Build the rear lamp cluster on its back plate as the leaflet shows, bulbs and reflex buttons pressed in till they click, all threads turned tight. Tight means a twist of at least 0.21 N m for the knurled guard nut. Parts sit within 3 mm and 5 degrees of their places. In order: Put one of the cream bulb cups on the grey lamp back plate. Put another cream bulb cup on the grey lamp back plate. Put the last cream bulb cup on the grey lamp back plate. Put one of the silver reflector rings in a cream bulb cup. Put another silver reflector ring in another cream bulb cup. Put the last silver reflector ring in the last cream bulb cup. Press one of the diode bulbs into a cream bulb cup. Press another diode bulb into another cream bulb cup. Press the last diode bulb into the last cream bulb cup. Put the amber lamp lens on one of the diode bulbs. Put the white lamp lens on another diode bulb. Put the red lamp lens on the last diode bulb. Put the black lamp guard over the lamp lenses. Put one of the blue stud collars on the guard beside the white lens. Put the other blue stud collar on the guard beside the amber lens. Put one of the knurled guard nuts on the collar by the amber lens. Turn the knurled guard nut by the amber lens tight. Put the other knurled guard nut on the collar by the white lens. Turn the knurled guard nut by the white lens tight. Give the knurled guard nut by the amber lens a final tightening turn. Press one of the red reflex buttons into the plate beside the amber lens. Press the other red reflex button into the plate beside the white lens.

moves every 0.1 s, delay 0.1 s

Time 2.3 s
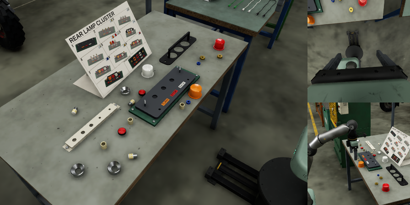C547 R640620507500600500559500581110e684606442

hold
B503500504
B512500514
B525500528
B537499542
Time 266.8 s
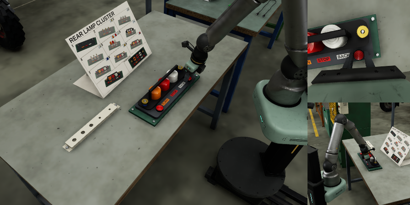C547 R544697476481597517567500575033e610569454

R500504500
R500502500
R500501500
R500500500
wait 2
R500500500500500499511
hold
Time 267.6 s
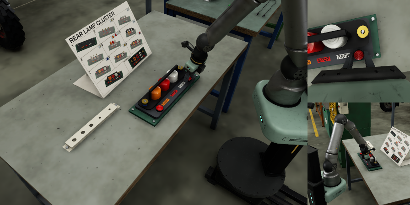C547 R544697476482597516567500575033e610569454

hold
hold
R500497500
R500490500
R503479499499500500500
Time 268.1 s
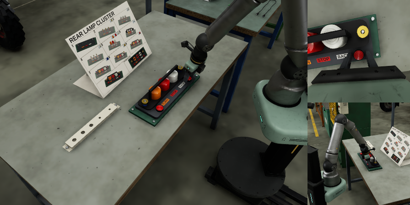C547 R544696476482597516567499575044e611568454

R509468498498500498500
R516462497497500496500
R521462495495500495500
R526464494494500494500
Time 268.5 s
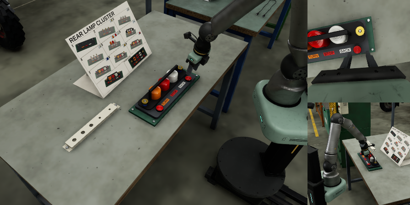C547 R549681474486598513566500575044e626563453

R529465493494500493500
R528469493494500492500
R525475494494500493500
R518482496496500495500
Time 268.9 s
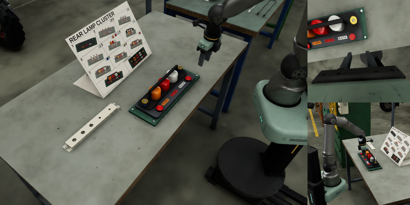C547 R561667471495600504566500575044e640561451

R512488498497500497500
R506493499498500498500
R503496500
R502499500500500499500
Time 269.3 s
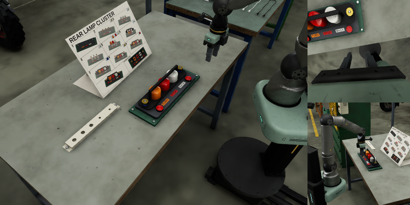C547 R566662470499600500566501575044e644561450

R501500500
hold
hold
hold
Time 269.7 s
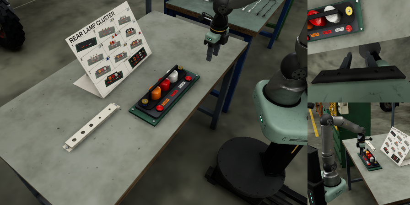C547 R566662470500600500566500575044e644561450

hold
hold
hold
hold
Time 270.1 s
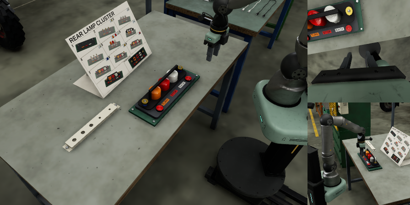C547 R566662470500600500566500575044e644561450

hold
hold
hold
hold
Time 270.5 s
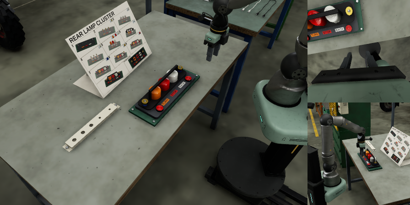C547 R566662470500600500566500575044e644561450

done
